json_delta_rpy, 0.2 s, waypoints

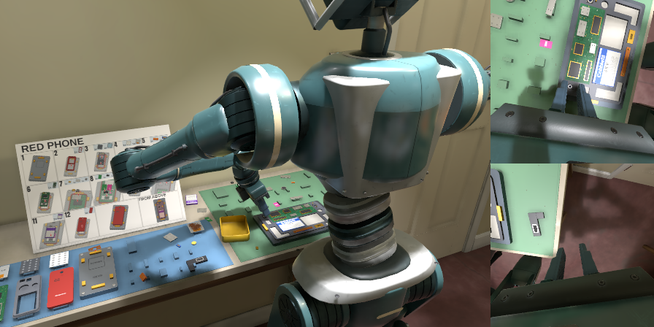R 270 -307 80, 0 0 -100, 40 -92 0, 27. L 343 55 43, 1 -40 -92, -100 -1 -1, 19. Base. Camera -518 461 656, 84 -33 -44, -37 -93 0

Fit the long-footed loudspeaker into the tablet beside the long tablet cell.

{"right": {"position": {"x": 0.0, "y": 0.1, "z": 0.4}}, "left": {"position": {"x": -17.2, "y": 37.6, "z": 10.4}, "rotation": {"roll": 3.5, "pitch": 0.3, "yaw": 0.0}, "grip": 0.24}, "base": {"forward": 0.0, "left": -0.2, "turn_left": 0.0}}
